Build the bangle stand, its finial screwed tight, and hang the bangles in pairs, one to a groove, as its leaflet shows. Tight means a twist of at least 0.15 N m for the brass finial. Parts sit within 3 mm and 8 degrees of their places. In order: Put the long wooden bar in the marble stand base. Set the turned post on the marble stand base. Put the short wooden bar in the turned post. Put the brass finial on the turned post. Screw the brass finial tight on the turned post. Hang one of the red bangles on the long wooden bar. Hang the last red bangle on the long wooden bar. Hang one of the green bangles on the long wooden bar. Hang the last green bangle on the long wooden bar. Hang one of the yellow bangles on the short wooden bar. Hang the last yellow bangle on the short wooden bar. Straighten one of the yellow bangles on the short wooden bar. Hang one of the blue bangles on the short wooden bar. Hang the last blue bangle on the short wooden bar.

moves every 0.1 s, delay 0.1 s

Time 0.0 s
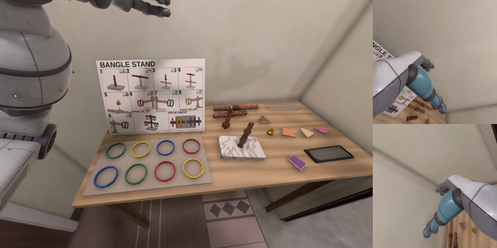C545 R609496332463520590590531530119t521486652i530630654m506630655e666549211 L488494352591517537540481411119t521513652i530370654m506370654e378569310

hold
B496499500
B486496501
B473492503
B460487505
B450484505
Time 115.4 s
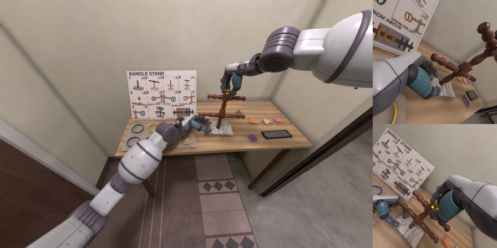C545 R545571381496599515475484595019t521535653i534577655m509573654e644507275 L528624377594534494498488401030t522467653i534417655m508417655e406639269

Rt502525492i498486495m499490495
Rt502517495i498489496m500493497
hold
hold
R500501501500501500500
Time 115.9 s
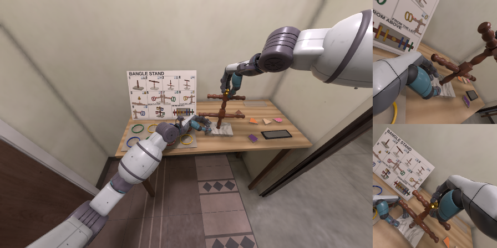C545 R545571381496599515475484595015t521539653i534576655m509572654e643507275 L527624377594534494498488401030t522467653i534417655m509417655e406639269

R500501501500505500500
R500501501500509500500
R499501500500512500500e494494506
R499501500501513500500t502519495i498488497
R499500501501513500500t504521493i498488496m499492496
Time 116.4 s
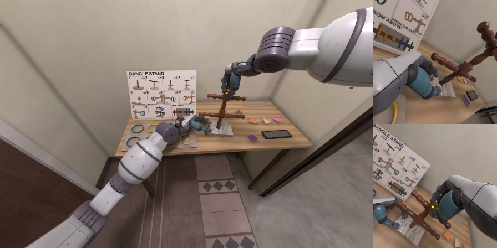C545 R545571380498599515489485598015t520539653i533576654m509572654e642506277 L527624377594534494498488401030t522467653i534417655m509417655e406639269

R500500501500512500500t505524492i498487496m499490496
R500501501500512499500t506526491i498487495m499490495
R499501501500513499500
R499500501500513500500t508525492e488492511
R499500501500513499500
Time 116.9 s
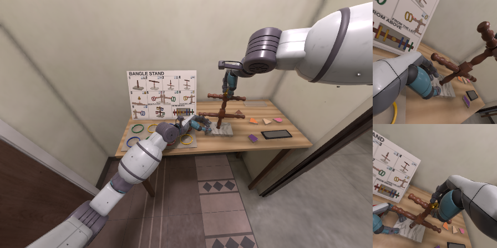C545 R545571380502599516512484598013t517540652i534575654m508572653e638504282 L527624377594534494498488401030t522467653i534417655m509417655e406639269

R499500501500513499500
R499500501500513500500t511524492i497487495
R500500501500512500500 Lm499498501
R500500501500512499500
R499500502500508499500t512524492i497486495m500493497e488493509
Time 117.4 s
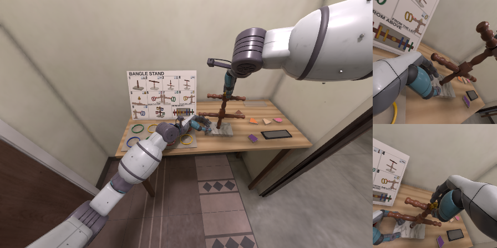C545 R545571380505599515534484593011t516541652i534575654m508570652e632502288 L527624377594534494498488401030t522467653i534417655m509417655e406639269

R499500502 Lm498497500
Rt513523492i496484494m500496499
R500500501500501500500
Lm499498501
Rt511519494i497487496m500497499
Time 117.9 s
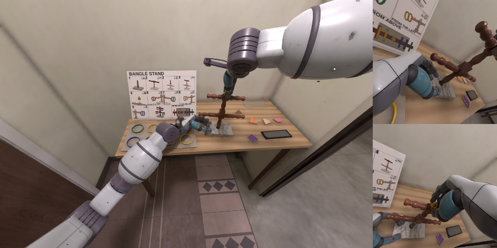C545 R544571380506599515539484591010t517541652i534576654m509568652e629500290 L527624377594534494498488401030t522467653i534417655m508416654e406639269

Rt504507499i499495499m500499500
Rt500499500i501500500m500501500
hold
Ri500501500m500501500 Lm500499501
Rt501500500m500502500
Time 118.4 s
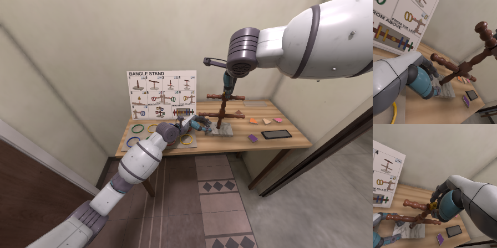C545 R544571380506599515539484591014t516539652i535577655m509569652e629500290 L528624377594534494498488401030t522467653i534417655m509416654e406639269

Rt501498500i499503500m500503500
Rt502493500i499507499m500511501
Rt504490500i499509499m500514501
Rt504492501i499506500m500512502 Lm499498502
Rt503497500i500501500
Rt502500500
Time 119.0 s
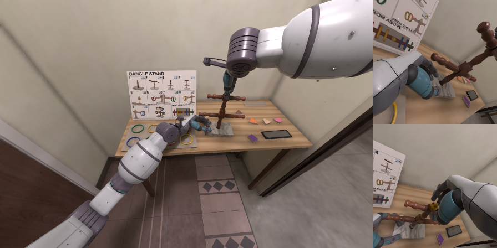C545 R544571380506599515539484591034t519530653i534586654m509583653e629500290 L527624377594534494498488401030t522467653i534417655m509417654e406639269

Rt501501500
Lm499498501
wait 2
R500489501t500496500i500504500m500505500 L496499497t500503500i500498500m498495500
R500478501t500493500i500508500m500508500 L489495492t500506500i500494500m498490500
R500473500t500490500i500510500m500511500 L476494486t500509500i500491500m498487499
R499476499t500489500i500511500m500511500e499488495 L466495480t500511500i500489500m500488499
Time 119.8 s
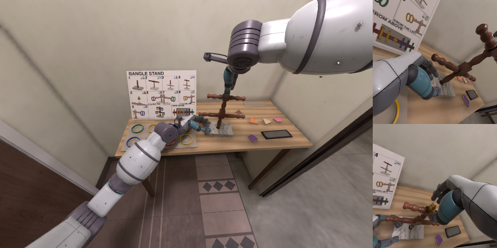C545 R544566380506599515539484591041t521527653i534589654m509589654e629498289 L525623375594534494498488401035t522469653i534415655m508412655e404638267

R499486499t501490500i500510500m500510500 L467496480t500512500i500489500m501491499
L474498484t500511500i500490500m502494500
R501501501 L486500491
Rt500498500
hold
